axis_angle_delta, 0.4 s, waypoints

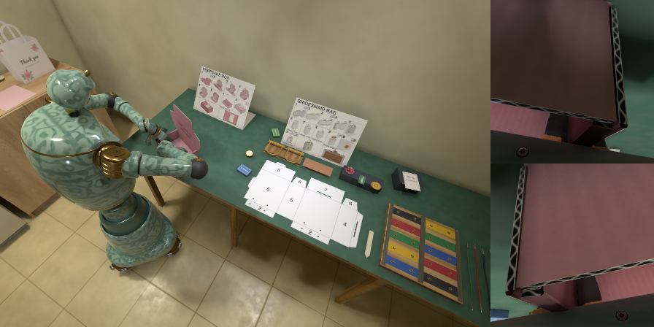R 431 -176 23, 55 -10 -83, 19 98 1, 11. L 466 45 23, 55 -9 -83, 17 98 1, 9. Base. Camera -58 -972 1109, 49 38 -78, 65 -76 3

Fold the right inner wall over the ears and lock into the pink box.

right position: 0.0 0.1 0.3; rotation: -0.35 -0.93 0.02 1.8; gripper: 2.4
left position: 0.0 -0.1 -0.3; rotation: -0.42 -0.32 -0.85 0.3; gripper: 0.6
base: 0.0 0.0 0.0
